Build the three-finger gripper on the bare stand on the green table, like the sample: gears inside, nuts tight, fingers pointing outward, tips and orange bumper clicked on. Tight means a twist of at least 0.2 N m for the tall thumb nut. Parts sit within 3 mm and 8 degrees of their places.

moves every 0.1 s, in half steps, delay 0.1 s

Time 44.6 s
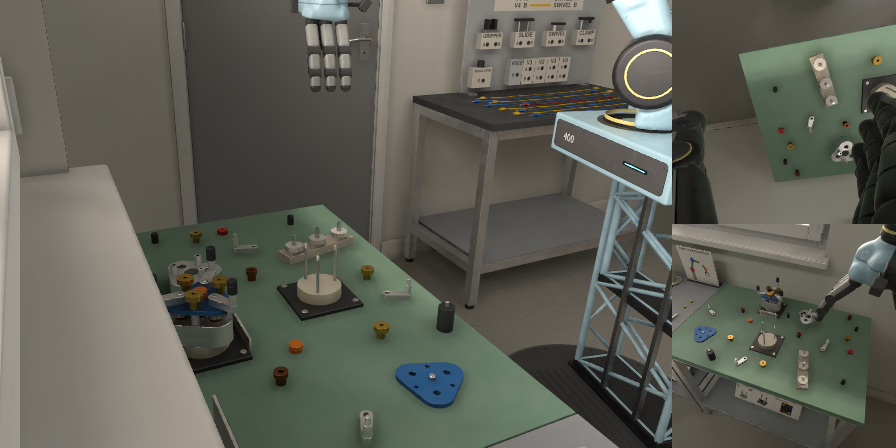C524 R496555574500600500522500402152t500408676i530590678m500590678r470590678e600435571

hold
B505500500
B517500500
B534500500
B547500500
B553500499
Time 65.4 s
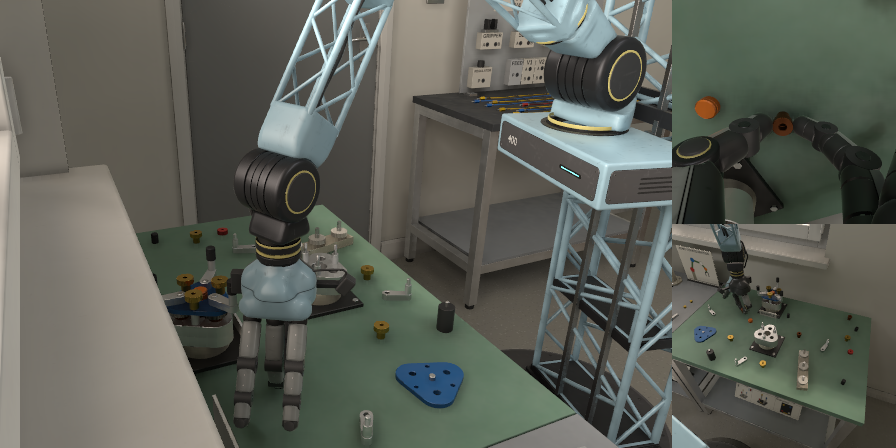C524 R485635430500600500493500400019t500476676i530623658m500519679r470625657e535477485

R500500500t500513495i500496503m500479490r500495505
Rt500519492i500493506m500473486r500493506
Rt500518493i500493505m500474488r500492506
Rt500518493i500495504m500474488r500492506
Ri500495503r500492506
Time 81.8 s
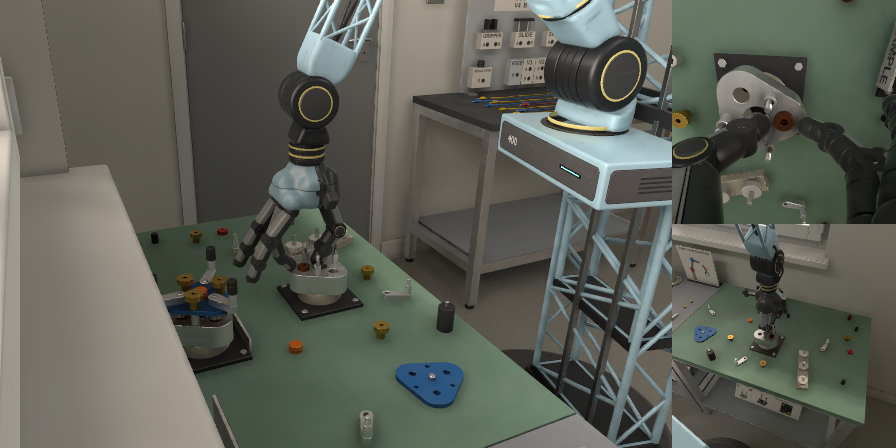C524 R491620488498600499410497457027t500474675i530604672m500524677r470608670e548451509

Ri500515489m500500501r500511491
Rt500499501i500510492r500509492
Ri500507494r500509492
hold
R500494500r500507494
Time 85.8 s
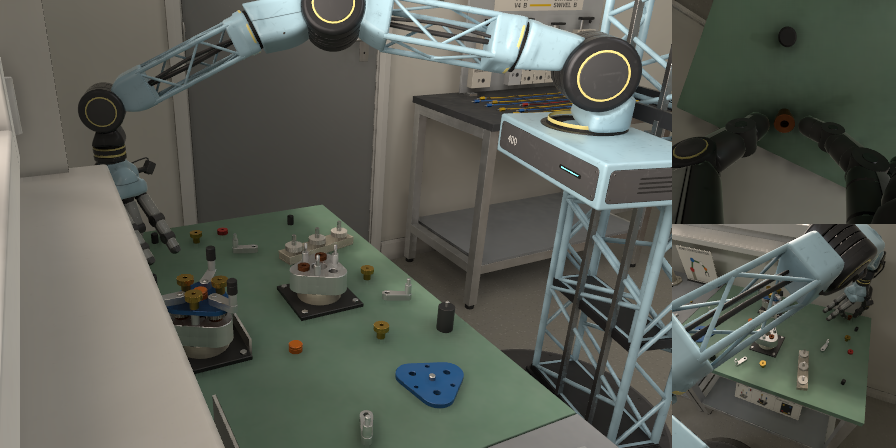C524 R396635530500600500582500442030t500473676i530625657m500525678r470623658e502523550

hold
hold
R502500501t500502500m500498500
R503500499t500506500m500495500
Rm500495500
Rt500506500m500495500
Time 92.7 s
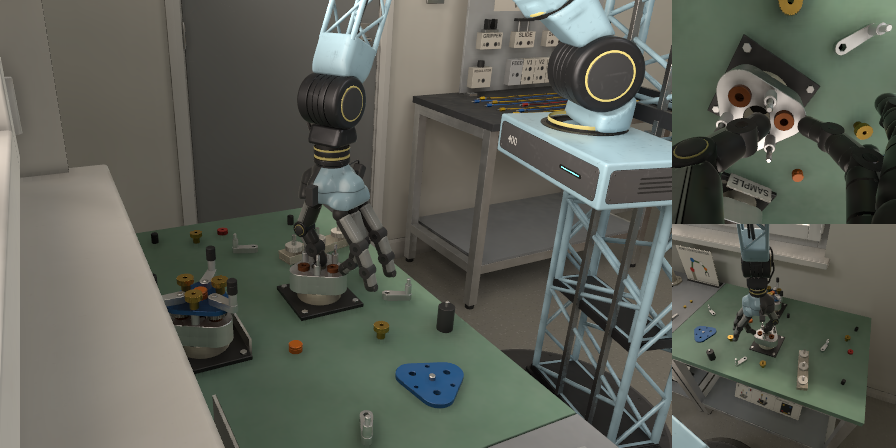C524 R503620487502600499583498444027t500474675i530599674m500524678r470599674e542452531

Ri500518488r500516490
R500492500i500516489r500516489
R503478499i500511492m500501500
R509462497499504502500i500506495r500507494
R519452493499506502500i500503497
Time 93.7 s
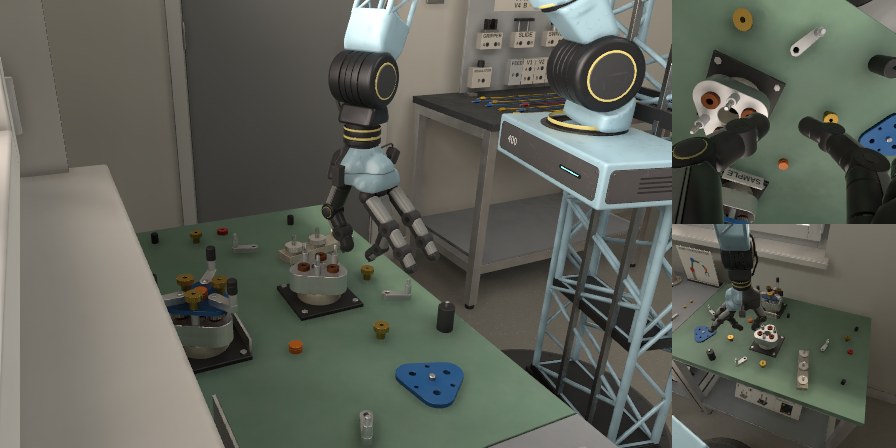C524 R517611482501600499574499432029t500473676i530624657m500525678r470624657e554443528

R592518465500528500500
R592518465500528500500
R592516465500528500500e530494446
R588518467501526498500e523500450
R576520471501522498500e522504448
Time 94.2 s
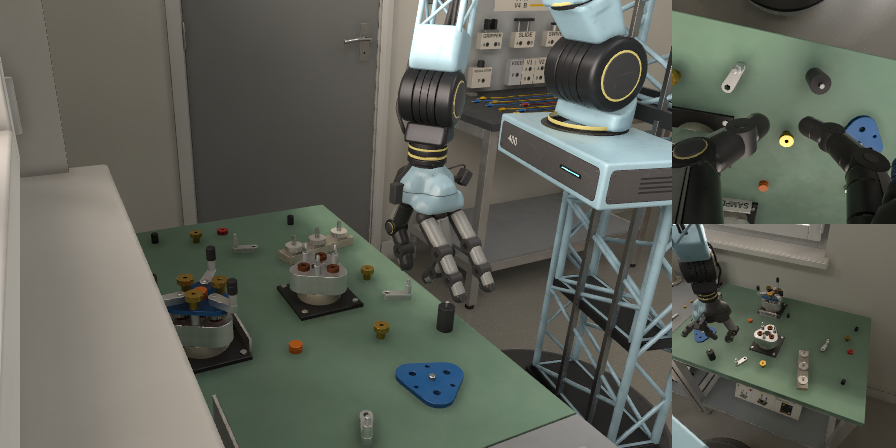C524 R541616472499600499554500416029t500473676i530624657m500525678r470624657e563440512

R557522478500518500500e518508447
R538524486500510500500
R518520495500504500500
R506512499
hold
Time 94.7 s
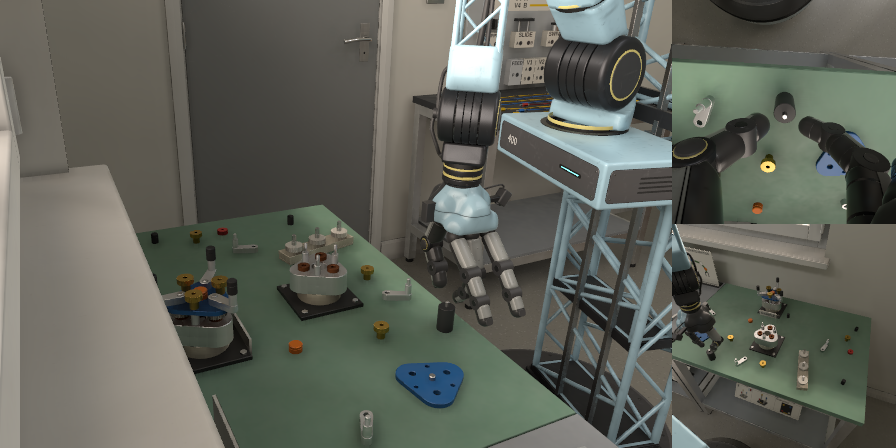C524 R552621468499600500544500410029t500473676i530624657m500525678r470624657e567441500

hold
hold
R498508499t500496500m500504500
R498518499t500495500
R498526499
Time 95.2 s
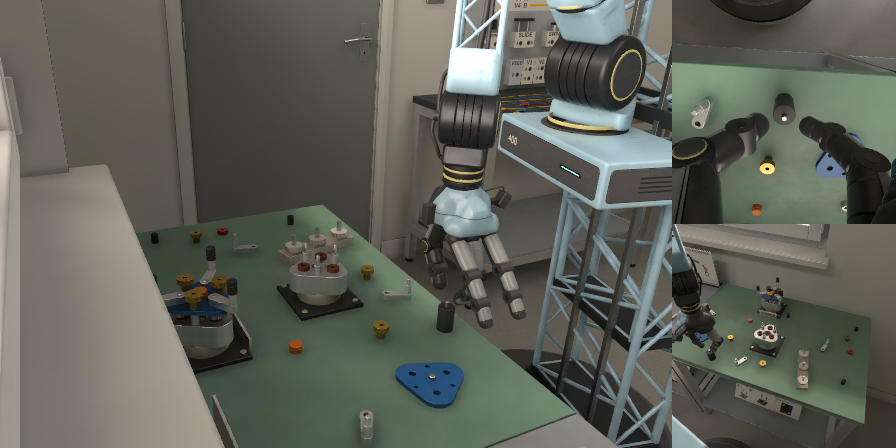C524 R552622468499600500544500410032t500472676i530624657m500527678r470624657e567442499

R499524497
R500524500
R500522500500500500500
R500516500
R500508500
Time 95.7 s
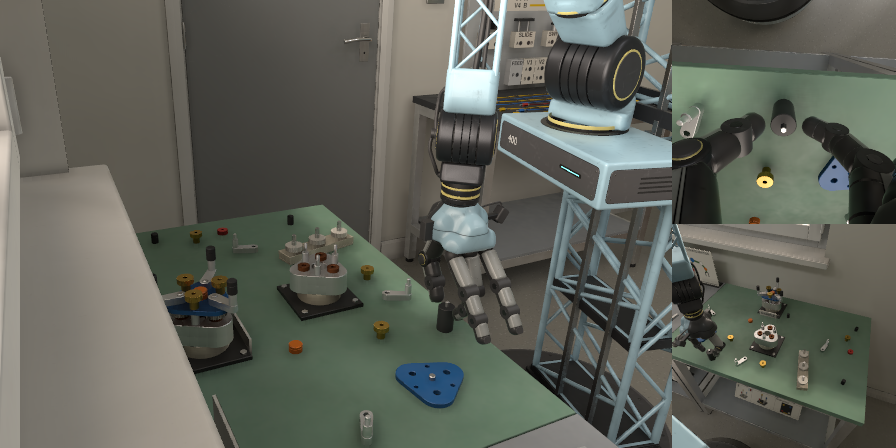C524 R551629468500600500544500410038t500468676i530624657m500529678r470624657e564447492

R500504500
hold
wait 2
Rt500503500m500497500
Rt500504500m500496500
Rt500504500m500496500
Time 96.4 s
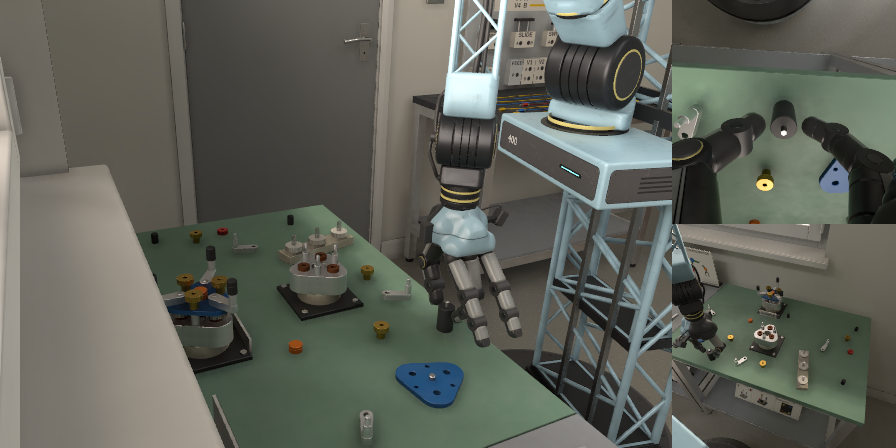C524 R551630468500600500544500410035t500469676i530624657m500528678r470624657e564448491

Rt500504500m500496500
Rt500504500m500496500
Rt500504500m500496500
Rt500504500m500496500
Rt500502500m500496499r500500501
Rt500508497i500495504m500486495r500497503
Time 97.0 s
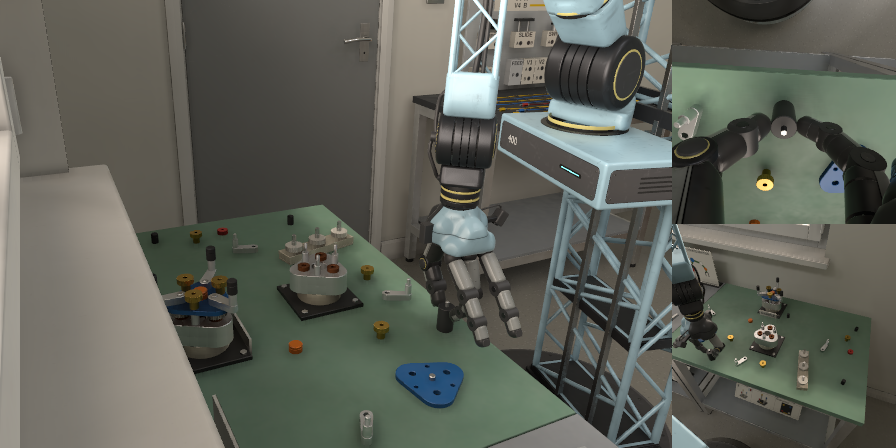C524 R551630468500600500544500410025t500475676i530624657m500523678r470624657e564447491

Rt500514494i500493506m500477490r500493506
Rt500516494i500492506m500475490r500493506
Rt500517494i500492506m500475490r500492506
Rt500516494i500492506r500492506
Ri500492505r500492506
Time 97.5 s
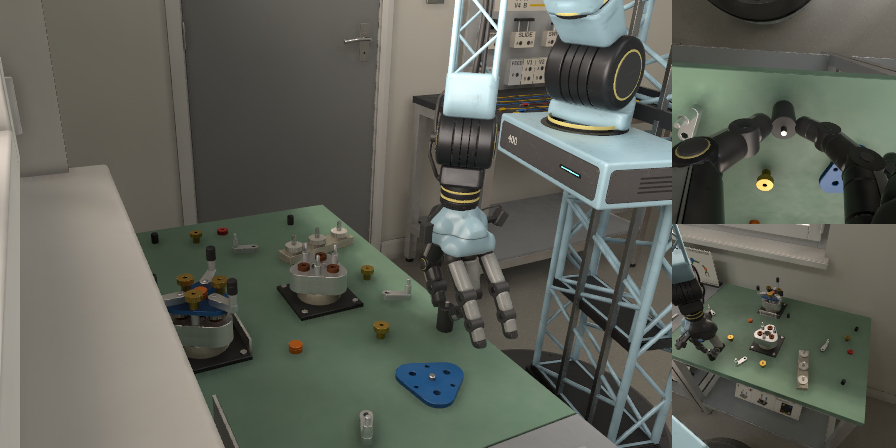C524 R551630468500600500544500410022t500476675i530615664m500521677r470616664e564448491

Ri500492505r500492505
R497490501i500492505r500492505
R493476503i500492505r500492505
R479464510i500492504r500492505
R458456520500502500500i500491504r500492504
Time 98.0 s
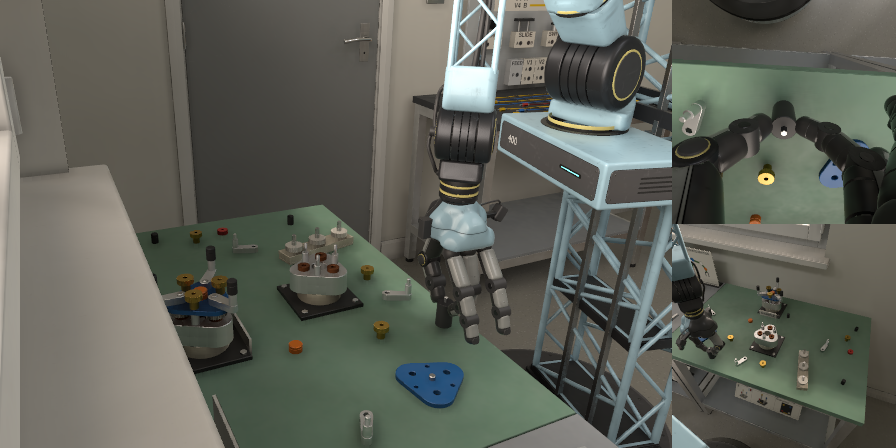C524 R551627468500600500544500410022t500476675i530603672m500521677r470604672e564446493

R435452530e494476579
R421452537e498478573
R416452538498502499500i500498501r500497501e495482571
R411452538e492486571
R412452540500504500500
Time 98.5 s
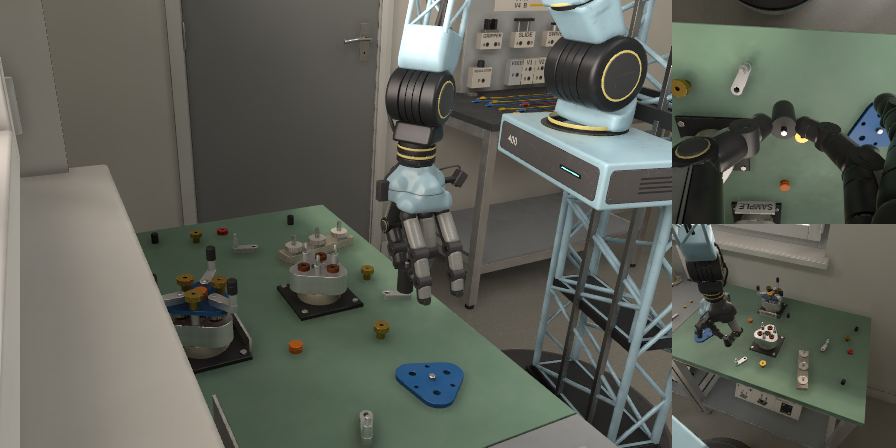C524 R532614476500600499543499410022t500476675i530595675m500521677r470596676e563440512

R413454539
R414454537500502500500
R413456539500502500500
R421466537
R433486530
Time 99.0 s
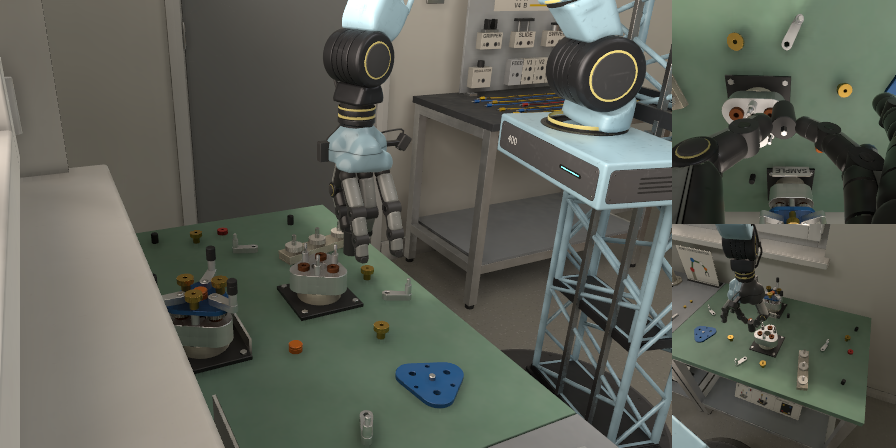C524 R509602486500600499541499409021t500476675i530595676m500521677r470595676e561438527

R446514524500502500500
R456542519
R471552512
R487544506
R496526502
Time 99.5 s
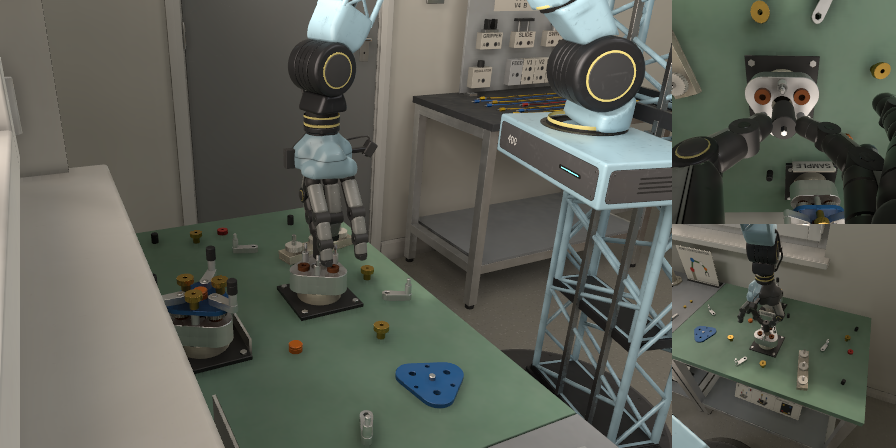C524 R498610491501600499540499408022t500476675i530595676m500521677r470595676e551444530

hold
hold
hold
hold
R500500500
R500502500499500502500
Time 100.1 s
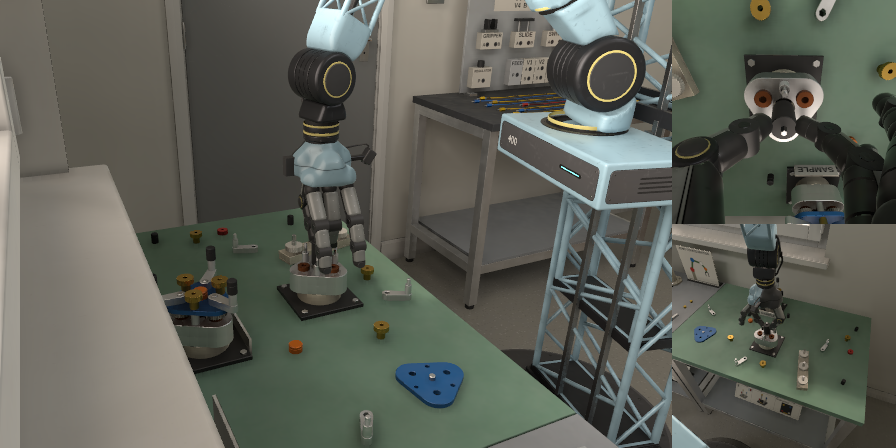C524 R498612492500600499540499408022t500476675i530595676m500521677r470595676e549446529

R501504498
R501508498
R500510500
R499512502
R501512503
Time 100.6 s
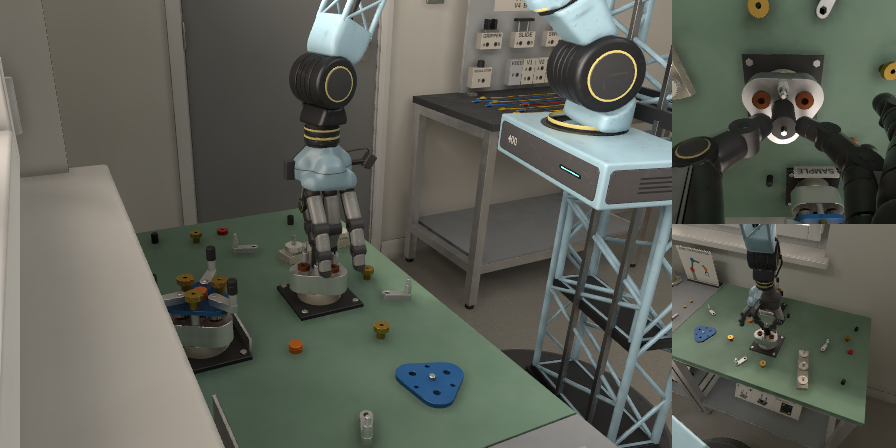C524 R498614491499600499540499408021t500476675i530595676m500521677r470595676e548447529

R502512501
R500510500
R500510500
R500510500
R500510500
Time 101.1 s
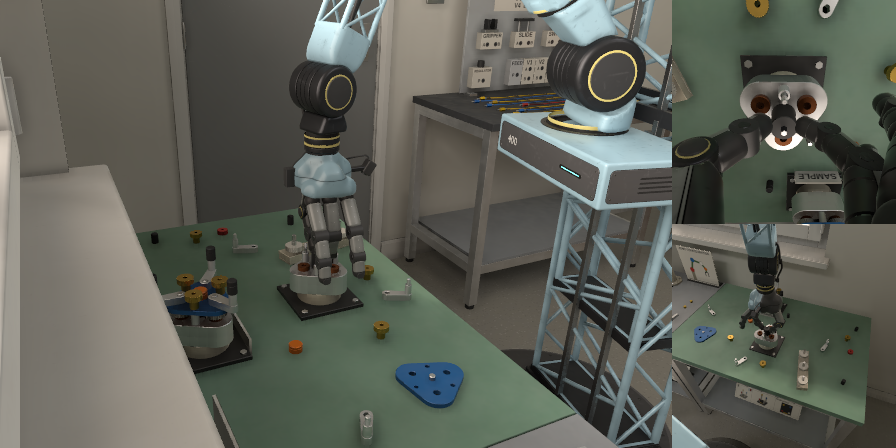C524 R498617491500600499540499408021t500476675i530595676m500521677r470595676e546448528

hold
hold
hold
Rt500510497m500483494
Rt500502499m500496499
Rt500499500m500501500
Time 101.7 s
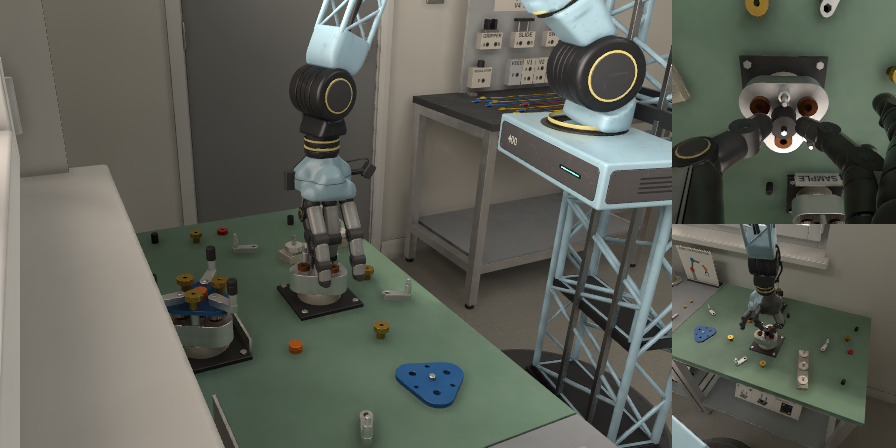C524 R498618491499600499540499408022t500476675i530595676m500521677r470595676e545449527

hold
R500500500t500499500
Rt500499500m500500499
Rt500496500i500502499m500503500r500502499
hold
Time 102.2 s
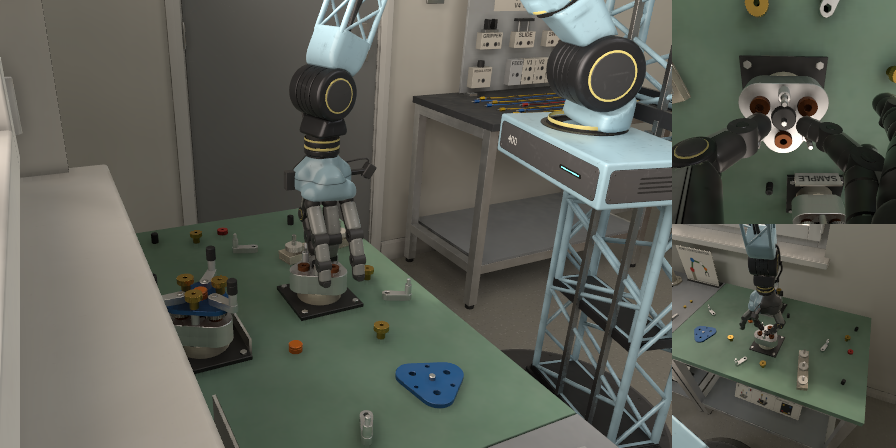C524 R498618491499600499540499408025t500475675i530595676m500523678r470595676e545449527

Rt500496500
hold
Rt500499500
Rt500501500
hold
Rm500502500
R500498500
R500496500
R500492500
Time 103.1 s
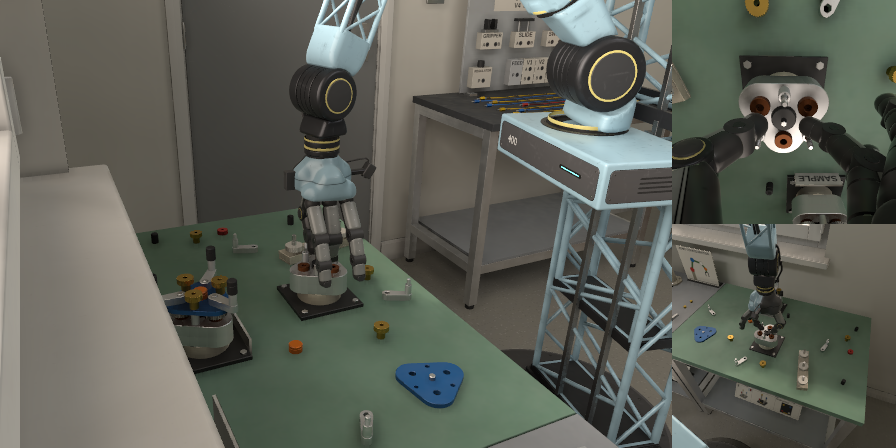C524 R498618491499600499540499408031t500471675i530596675m500526678r470597675e545449527

R500478500
R500466500i500511494r500512494
R500458500t500499500i500515492r500520489
R500464500i500521488r500519488
R500480500i500514491r500514490
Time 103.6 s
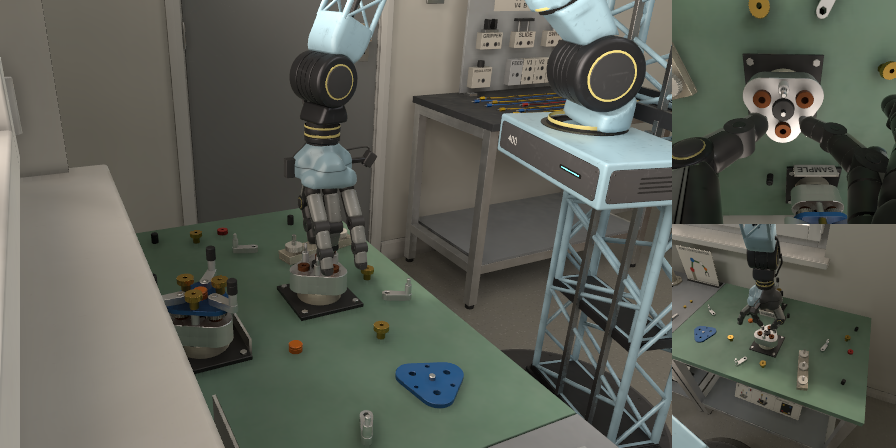C524 R498612491499600499540499408032t500472675i530605671m500527678r470607670e549446529

Ri500512491r500505495
Ri500507494r500505495
Rr500506494
Rt500498501m500502501
Rt500487505m500513504r500504497
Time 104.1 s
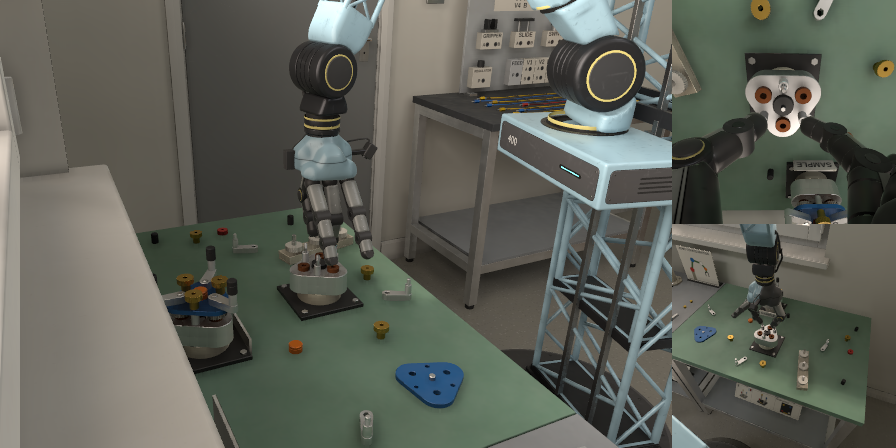C524 R498609491499600499540499408033t500471675i530623658m500527678r470621660e551444530

Rt500465507i500501499m500534506
Rt500451503m500549502
Rt500450496m500548496
Rt500466494m500532494
Rm500516496
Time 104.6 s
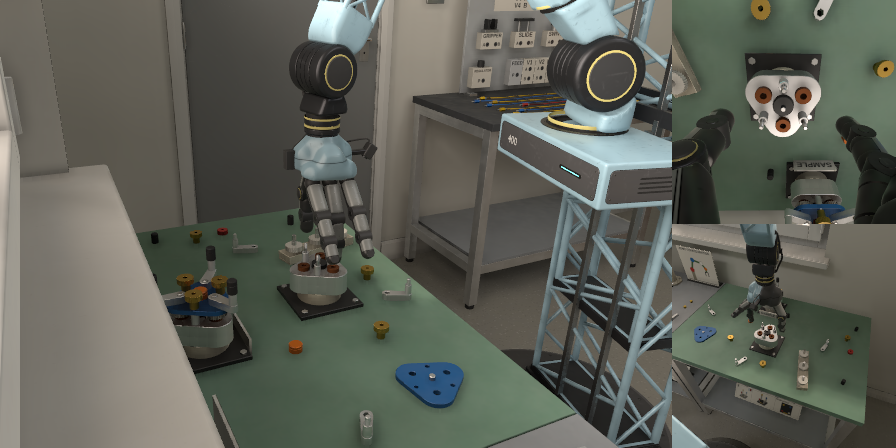C524 R498609491499600499540499408124t500427681i530624657m500574682r470625657e551444530

Rt500490496
Rt500494498
R499498502t500499499m500498500
R497498505t500505500m500494500
R493496510500502500500t500509500m500491500
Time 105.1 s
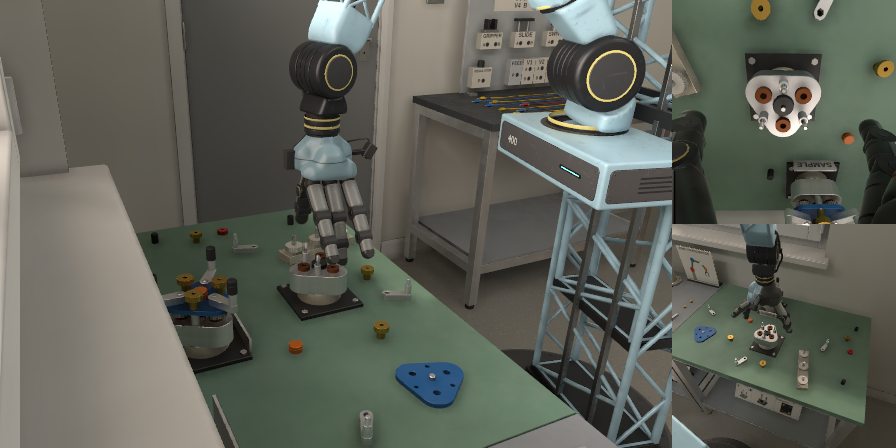C524 R498609491499600499540499408152t500408676i530624657m500590678r470625657e551444530

R487494516500506500500t500510500m500490500
R481492521500506500500t500510499m500490499
R478492526500508500500t500509499m500490499
R475494531500510500500t500507500m500490500
R472498536500510500500t500506500m500490500
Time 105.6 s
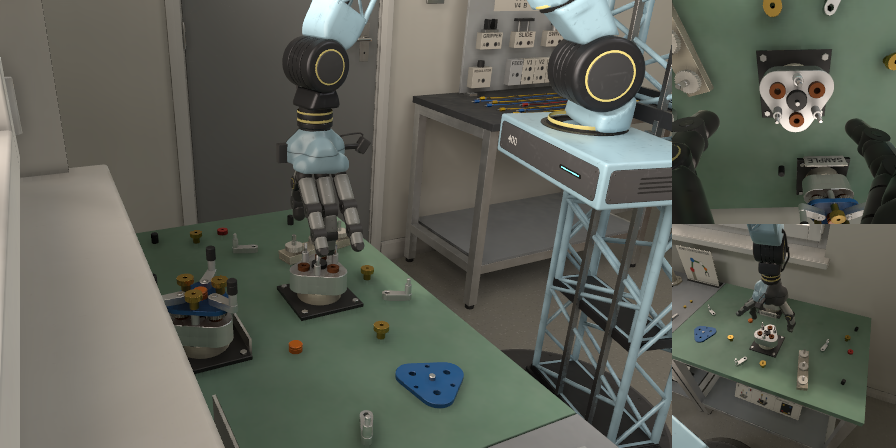C524 R494607496499600499536499407128t500422676i530624657m500574678r470625657e551444533

R468502541498512499500t500507500m500489500
R464504544498512499500t500507500m500489500
R464504544500512500500t500508500m500489500
R466508542500512500500t500508500m500488500
R466512542500512500500t500509500m500488499
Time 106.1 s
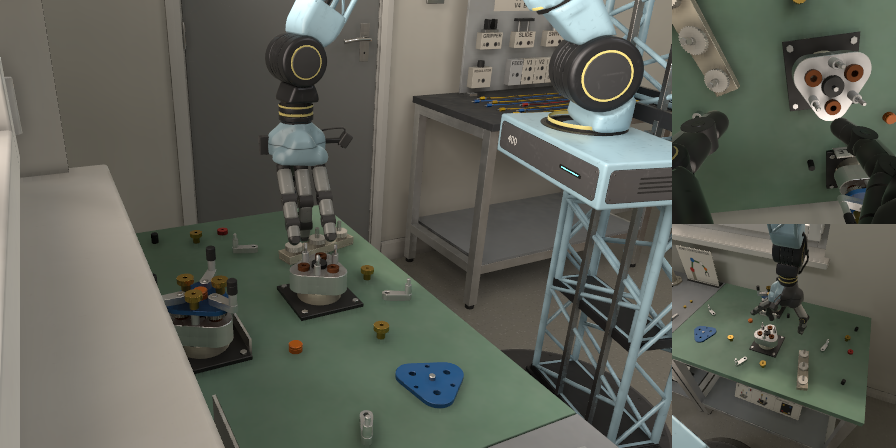C524 R486608506500600498526498403103t500431676i530624657m500558678r470625657e548446539

R466516545500512500500t500509500m500488494
R464514544500512500500t500509500m500489489
R467516540500512500500t500509499m500489485
R466518542499512502500t500509500m500490488
R467518543499512502500t500509498m500490493
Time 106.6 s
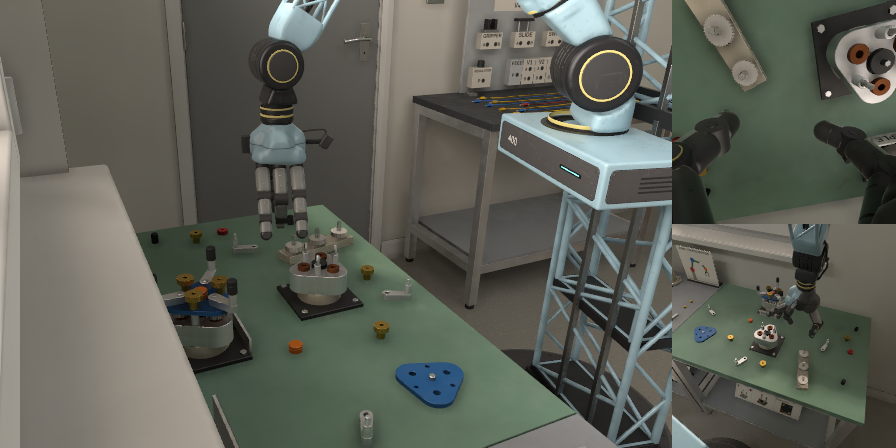C524 R477611517500600498515498401071t500443676i530624657m500538667r470625657e542451544

R467516543500512500500t500510493m500497497
R466516542500512500500t500511488m500497499
R467516540500512500500t500511484m500497500
R468516541500512500500t500510488
R466516542499512502500t500509493
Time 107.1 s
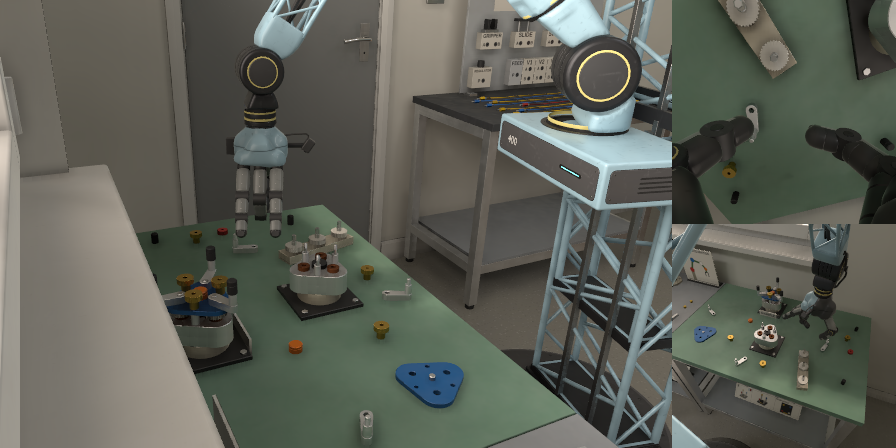C524 R468616528500600497504497400046t500460665i530624657m500530660r470625657e537456549

R466518542499512502500t500507498
R466518542500512500500t500497504i500499501m500496498r500499501
R468518541500512500500t500493505i500501500m500499500r500500499
R467516543500512500500t500497500r500500499
R466516542499512502500t500502498r500501499
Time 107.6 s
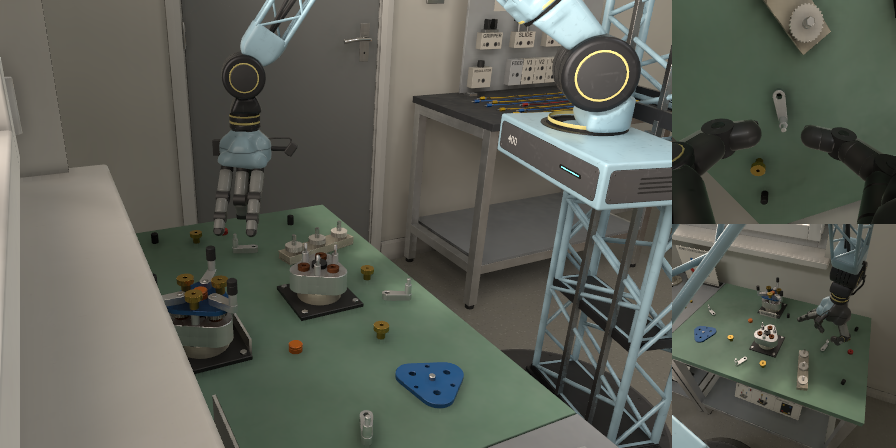C524 R459621539500600496493496400037t500465660i530625657m500526659r470624658e532463555

R467518540499512502500t500504497m500501500
R467518540502512501500
R468520541502512501500t500503499
R468522539500512500500m500498499r500499501
R468522541499512502500t500506498i500498502m500492497r500495504
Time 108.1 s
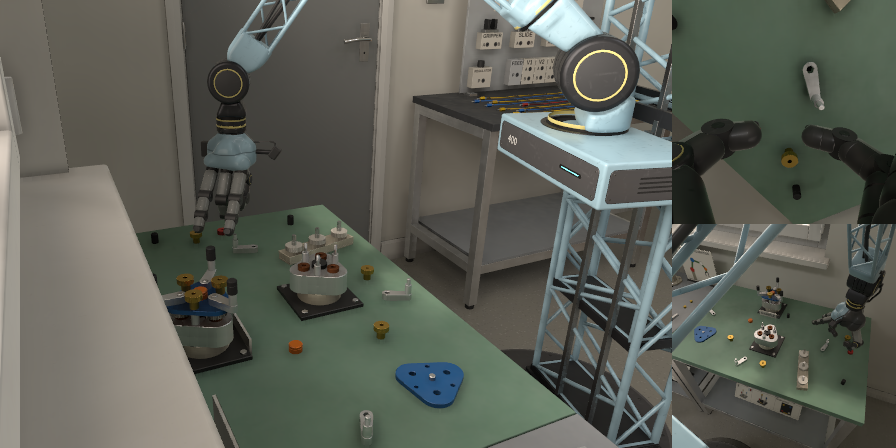C524 R450625550499600496482496402037t500467658i530624658m500527660r470625656e527469559

R470522538499510502500t500502500i500501499m500501500r500500501
R475522531499508502500t500502500i500501499m500502501
R480524523500506500500
R486526517500506500500i500502498m500502501
R492526509
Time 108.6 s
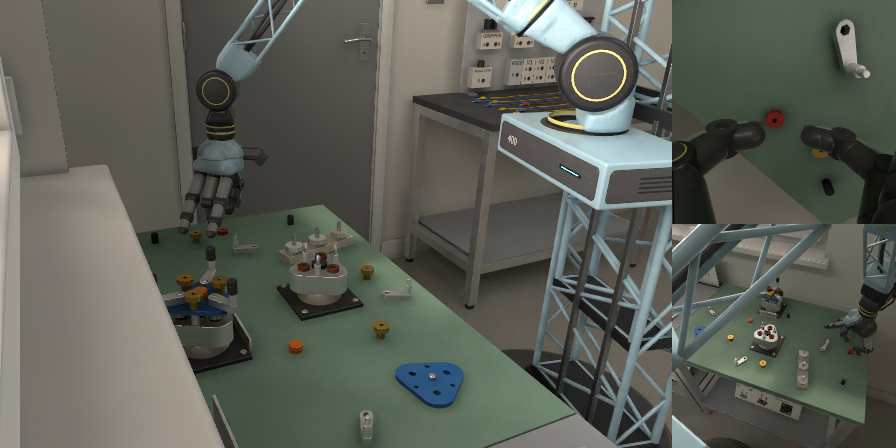C524 R443631559499600496474495404032t500471658i530623658m500526660r470624657e522477564

R496522507
R498518503
R499510502
R500504500
hold
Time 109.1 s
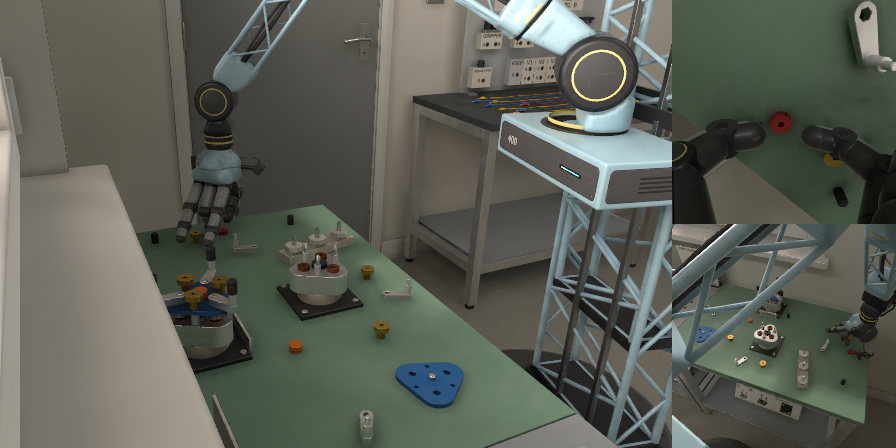C524 R442637560499600496472495404033t500471658i530623659m500527660r470625657e520482565

hold
R500494500500512500500
R500490500500524500500
R500484500502542501500
R500482500500556500500
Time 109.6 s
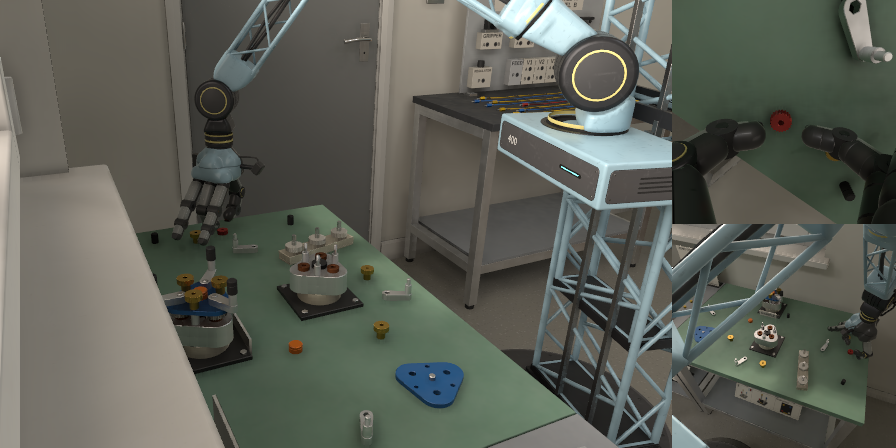C524 R442635560498600496462495408033t500471658i530623659m500527660r470625657e520481564

R500484500500568500500e502482453
R499490502500576500500
R498496499500578500500
R500498500500580500500
R499500502501580498500
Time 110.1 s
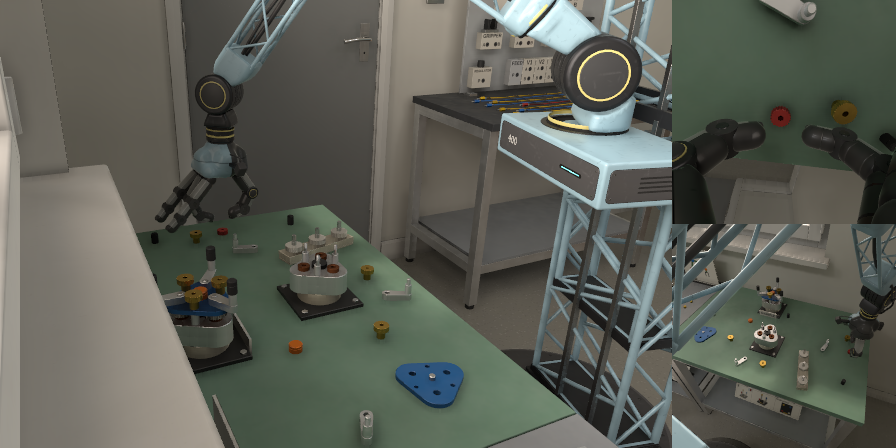C524 R441633560496600497413495450033t500471658i530623659m500527660r470625657e520477553

R500502500501578498500
R500502500500578500500
R499502502502576501500
R497506501502570501500
R498514499500560500500
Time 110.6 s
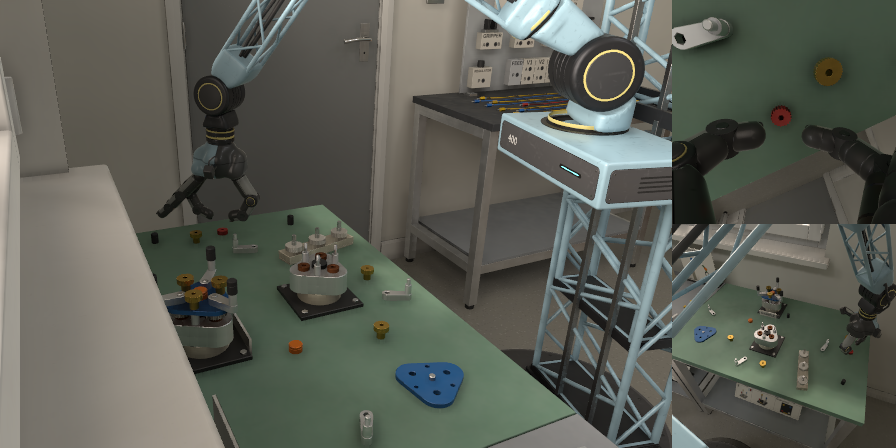C524 R441633561495600501402495519033t500471658i530623659m500527660r470625657e519478540

R500518500500544500500
R502518501500528500500
R500510500500514500500
R499504502
hold
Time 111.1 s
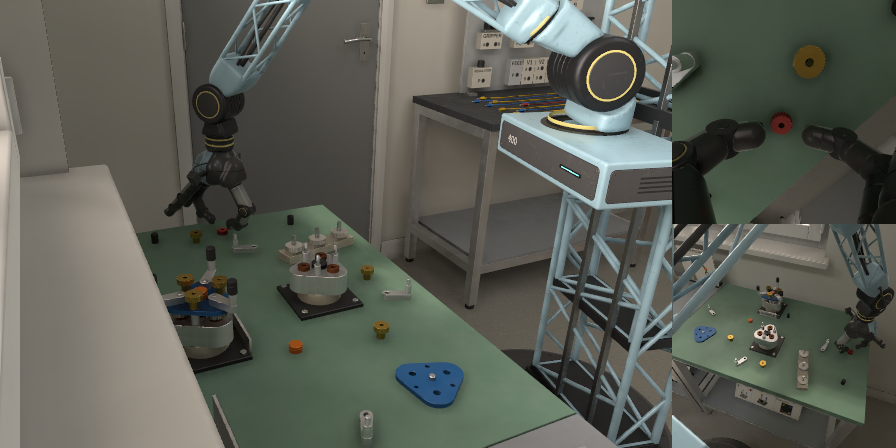C524 R441637561496600502412496548033t500471658i530623659m500527660r470625657e517481534

hold
R501500498
R501504498
R501510498500498500500
R501512498
R501512498
